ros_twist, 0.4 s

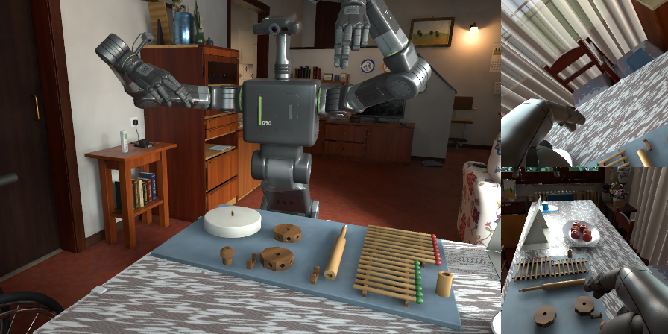R 502 -200 405, -45 41 -80, 56 82 10, 96, tips 15 -12 123, 23 106 124, 6 106 125, -10 41 66, -22 39 60. L 490 241 512, 0 0 -100, -100 0 0, 96, tips 15 12 123, 23 -106 124, 6 -106 125, -10 -40 66, -21 -39 60. Base. Camera 1423 279 476, -93 -27 -24, -28 96 1

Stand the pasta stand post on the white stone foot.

right_twist: {linear: {x: -0.022, y: -0.007, z: 0.006}, angular: {x: 0.03, y: 0.12, z: 0.07}}
right_gripper: {position: 0.096}
right_thumb: {thumb_x: 0.000, thumb_y: 0.000, thumb_z: 0.000}
right_index: {index_x: 0.000, index_y: 0.000, index_z: 0.000}
right_middle: {middle_x: 0.000, middle_y: 0.000, middle_z: 0.000}
right_ring: {ring_x: 0.000, ring_y: 0.000, ring_z: 0.000}
right_little: {little_x: 0.000, little_y: 0.000, little_z: 0.000}
left_twist: {linear: {x: 0.000, y: 0.000, z: 0.000}, angular: {x: 0.00, y: 0.00, z: 0.00}}
left_gripper: {position: 0.096}
left_thumb: {thumb_x: 0.000, thumb_y: 0.000, thumb_z: 0.000}
left_index: {index_x: 0.000, index_y: 0.000, index_z: 0.000}
left_middle: {middle_x: 0.000, middle_y: 0.000, middle_z: 0.000}
left_ring: {ring_x: 0.000, ring_y: 0.000, ring_z: 0.000}
left_little: {little_x: 0.000, little_y: 0.000, little_z: 0.000}
cmd_vel: {linear: {x: 0.000, y: 0.000}, angular: {z: 0.000}}
